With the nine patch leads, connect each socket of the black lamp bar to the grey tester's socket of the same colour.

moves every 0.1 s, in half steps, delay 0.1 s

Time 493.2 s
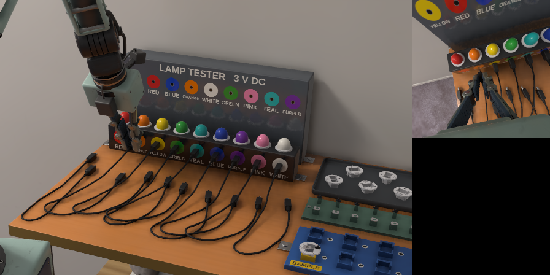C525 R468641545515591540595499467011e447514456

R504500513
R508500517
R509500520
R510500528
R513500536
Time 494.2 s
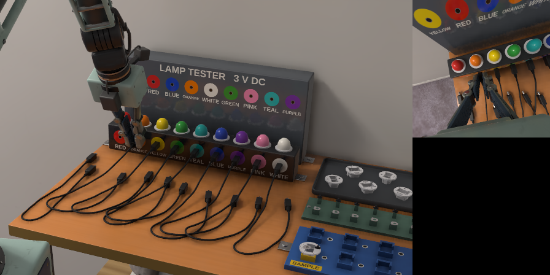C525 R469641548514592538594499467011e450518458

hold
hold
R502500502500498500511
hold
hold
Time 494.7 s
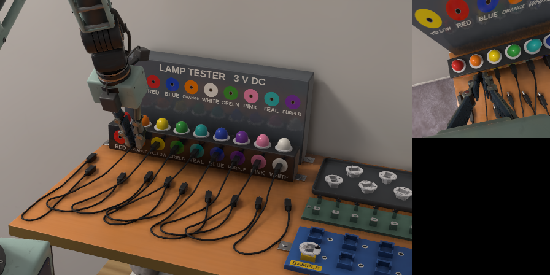C525 R469641549514591539595499468015e449517458

hold
R498498498
R493486491
R486474484
R471466474
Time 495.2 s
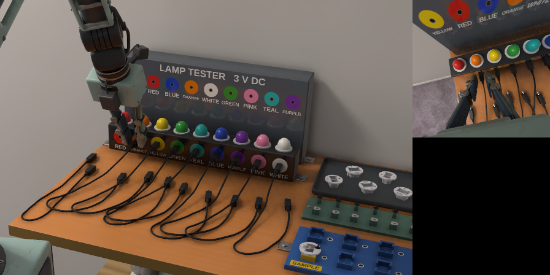C525 R468639547514591539595499468022e449516457

R456468466500502500478
R441478461
R429490460
R427502459
R432512464
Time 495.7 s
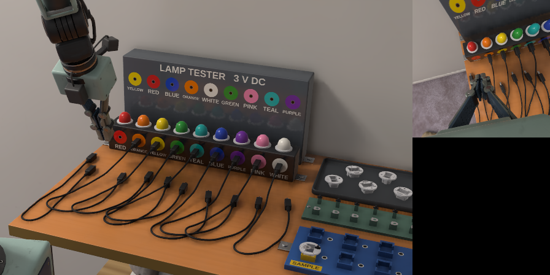C525 R453633538515591539594499467000e438506451

R445522472
R464528483
R481526491
R492520499
hold
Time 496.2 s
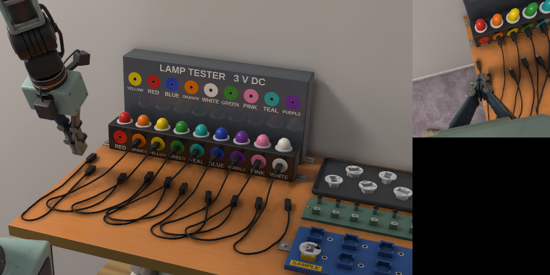C525 R443639533515591539594499467000e426506451

R500504500
hold
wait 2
R500522500500502502500
R502542500500504502500
R510540497
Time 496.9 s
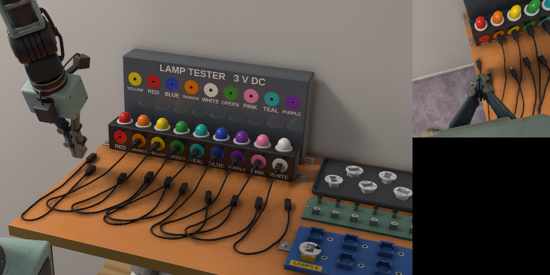C525 R443641533514591539594499467000e426508452

R519518495
R532506488
R534500487
R519484495
R501472504500500500522
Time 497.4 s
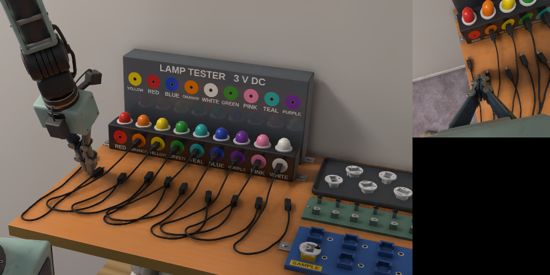C525 R449647531515591539594499465000e428510455

R501470522
R505474537500498500500
R498480544
R484484542500498500500
R478492529
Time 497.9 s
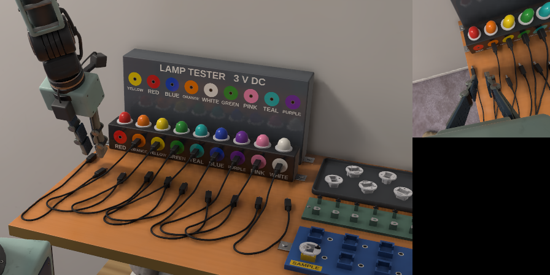C525 R449640537514591539594500466022e432509454

R482498514500498500500
R490502503
R494502501
hold
hold
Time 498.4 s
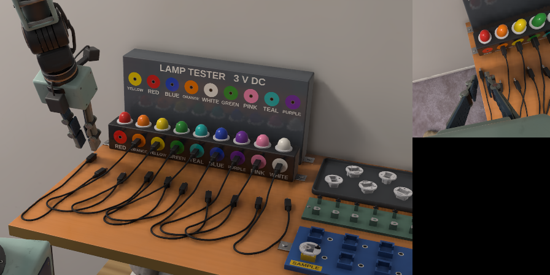C525 R445639541514591539595500468022e431511455

hold
R501528506502498498500
R502552512
R503548510
R503524507
